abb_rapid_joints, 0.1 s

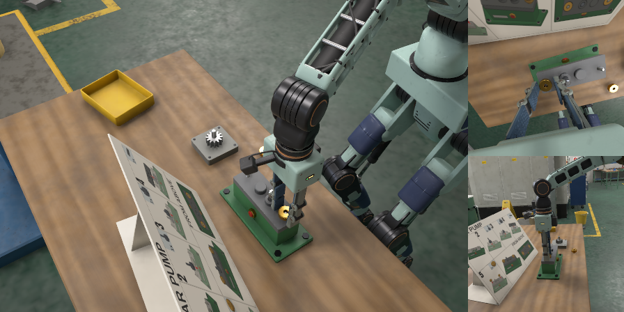R joints -14 47 10 67 -8 67 18, 613 202 105, 0 -1 -100, 11 -99 1, 37. Torso joints 333. Camera 926 619 840, -29 -60 -75, -89 45 -1
MoveAbsJ [-13.6,46.6,10.3,67.1,-8.5,67.3,17.6], vmax, fine, tool0;
g_MoveTo 37.4;
Set_torso [332.6];

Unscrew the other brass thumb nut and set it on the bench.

MoveAbsJ [-16.9,45.9,4.6,67.7,-4.3,66.5,43.9], vmax, fine, tool0;
